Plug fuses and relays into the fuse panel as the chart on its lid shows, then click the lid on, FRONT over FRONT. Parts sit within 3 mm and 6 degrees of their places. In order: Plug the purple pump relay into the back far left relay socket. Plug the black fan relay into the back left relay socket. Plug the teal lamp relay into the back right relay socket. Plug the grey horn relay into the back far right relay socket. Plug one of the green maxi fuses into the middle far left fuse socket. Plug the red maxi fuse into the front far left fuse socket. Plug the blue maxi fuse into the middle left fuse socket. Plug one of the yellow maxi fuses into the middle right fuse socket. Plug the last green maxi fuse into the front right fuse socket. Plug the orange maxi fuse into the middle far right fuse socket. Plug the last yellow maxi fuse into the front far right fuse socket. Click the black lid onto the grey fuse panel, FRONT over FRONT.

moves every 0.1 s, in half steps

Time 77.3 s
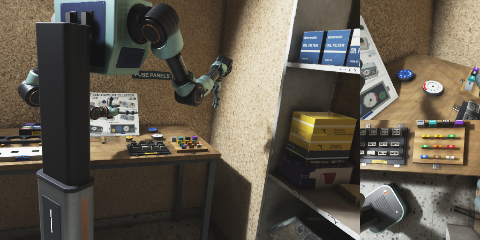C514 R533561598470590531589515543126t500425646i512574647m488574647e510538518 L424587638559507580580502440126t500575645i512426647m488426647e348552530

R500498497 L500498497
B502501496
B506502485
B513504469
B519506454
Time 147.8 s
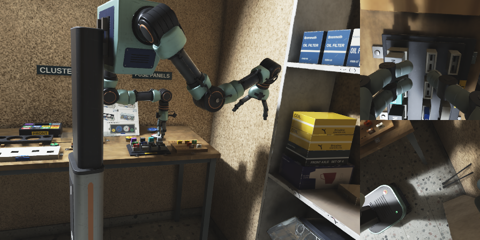C514 R585562561488590542599515497126t500425646i512574647m488574647e527539500 L482618632499600502532503405016t500517645i512484646m488484647e411558594

L596498548t500501500
L592502547
L587508544498502499500
L561524531
L533536516
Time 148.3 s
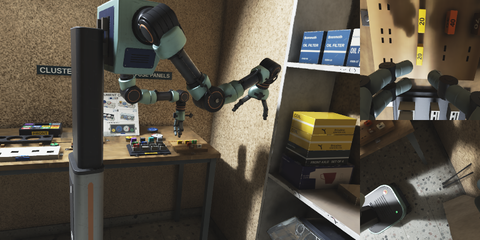C514 R585562561488590542599515497126t500425646i512574647m488574647e527539500 L505621644499600500531500405017t500518645i512484646m488483647e438555602

R497498498 L508526503
L498508499
hold
hold
hold
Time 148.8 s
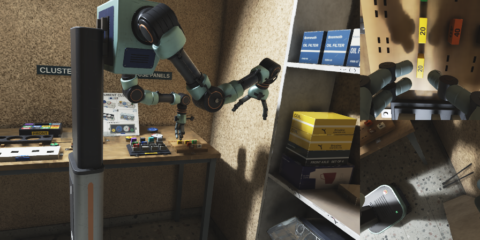C514 R585562561488590542599515497126t500425646i512574647m488574647e527539500 L506624644500600500531500405017t500518645i512484646m488483647e440555602

hold
L500498500
L500498500
L500498500
hold
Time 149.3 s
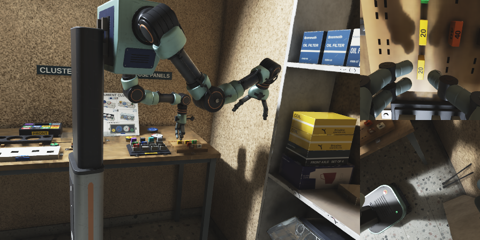C514 R585562561488590542599515497126t500425646i512574647m488574647e527539500 L507625645500600500531500405017t500518645i512484646m488483647e440554602

hold
hold
L500510497
L498520496501498498500
L497524498
L497520498
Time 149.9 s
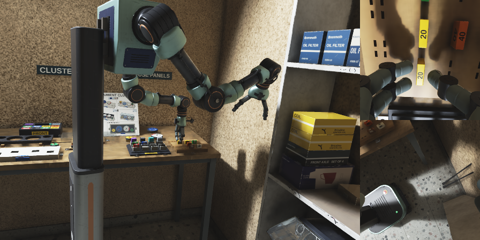C514 R585562561488590542599515497126t500425646i512574647m488574647e527539500 L507629644500600500532500405017t500518645i512484646m488483647e441554602

L498512499
hold
hold
Lt500496500i500503500m500504500
Li500504500m500505500
Lt500496500m500505500
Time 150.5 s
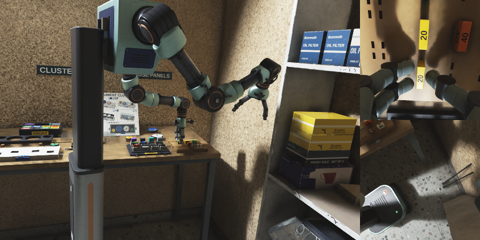C514 R585562561488590542599515497126t500425646i512574647m488574647e527539500 L507630644500600501532500405011t500514645i512486646m488486647e441554602

Lt500495500i500504500m500505500
Li500504500m500505500
Lt500498500i500504500m500505500
Lt500492497i500505498m500506497
Lt500476486i500517491m500518490
